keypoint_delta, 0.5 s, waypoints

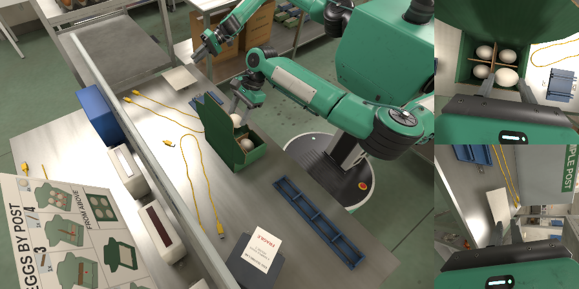R -108 640 936, -75 42 -51, -35 -91 -23, 17. L 58 619 570, -30 93 -21, -56 0 83, 54. Base. Camera 726, -2 81 59, 100 2 0

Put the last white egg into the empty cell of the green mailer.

R500500500500500500500500500 L501535500500500496496500504 B500500500
